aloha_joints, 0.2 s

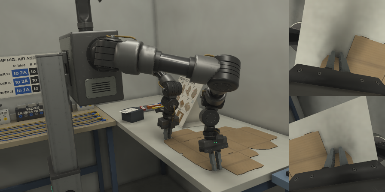R joints 77 35 -117 98 -69 -20 68, 453 -331 14, 0 -22 -98, -100 6 -1, 14. L joints 81 -4 -125 84 -68 -5 95, 450 79 14, -1 22 -98, 100 7 1, 14. Torso joints 879. Base. Camera -185 -1114 540, 39 90 -21, 91 -41 -7
[1.416, -0.074, -2.184, 1.469, -1.179, -0.090, 1.658, 0.12, 1.350, 0.611, -2.034, 1.715, -1.211, -0.358, 1.193, 0.13, 0.879, 0.000, 0.000, 0.000]

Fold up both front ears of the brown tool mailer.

[1.400, -0.059, -2.160, 1.586, -1.202, -0.146, 1.776, 0.13, 1.336, 0.627, -2.036, 1.811, -1.223, -0.406, 1.249, 0.13, 0.879, 0.000, 0.000, 0.000]
